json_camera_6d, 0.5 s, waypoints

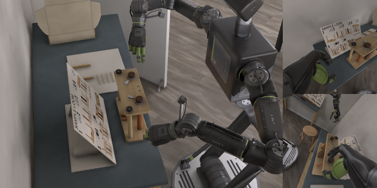R 0 -178 1870, 1 74 68, -7 67 -73, 51, tips 15 14 125, 24 79 125, 6 80 126, -10 41 66, -21 39 59. L 65 163 1564, 1 34 94, 100 -5 1, 36, tips 15 -21 124, 24 -73 125, 6 -72 125, -10 -40 66, -21 -39 59. Base. Camera 1410, 0 -73 -68
{"right": {"position": [0.000, -0.178, 1.870], "rotation": [0.998, 0.041, -0.057, -0.070, 0.675, -0.735], "gripper": 0.051, "thumb": [0.015, 0.014, 0.125], "index": [0.024, 0.079, 0.125], "middle": [0.006, 0.080, 0.126], "ring": [-0.010, 0.041, 0.066], "little": [-0.021, 0.039, 0.059]}, "left": {"position": [0.065, 0.163, 1.564], "rotation": [-0.052, -0.939, 0.341, 0.999, -0.052, 0.011], "gripper": 0.036, "thumb": [0.015, -0.021, 0.124], "index": [0.024, -0.073, 0.125], "middle": [0.006, -0.072, 0.125], "ring": [-0.010, -0.040, 0.066], "little": [-0.021, -0.039, 0.059]}, "base": [0.000, 0.000, 0.000]}

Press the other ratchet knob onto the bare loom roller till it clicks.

{"right": {"position": [0.038, -0.225, 1.886], "rotation": [0.998, 0.036, -0.060, -0.069, 0.676, -0.733], "gripper": 0.050, "thumb": [0.015, 0.014, 0.125], "index": [0.024, 0.079, 0.125], "middle": [0.006, 0.079, 0.126], "ring": [-0.010, 0.041, 0.065], "little": [-0.021, 0.039, 0.059]}, "left": {"position": [0.065, 0.163, 1.564], "rotation": [-0.050, -0.937, 0.344, 0.999, -0.050, 0.008], "gripper": 0.036, "thumb": [0.014, -0.021, 0.124], "index": [0.024, -0.073, 0.126], "middle": [0.006, -0.073, 0.125], "ring": [-0.010, -0.041, 0.065], "little": [-0.021, -0.039, 0.060]}, "base": [0.000, 0.000, 0.000]}
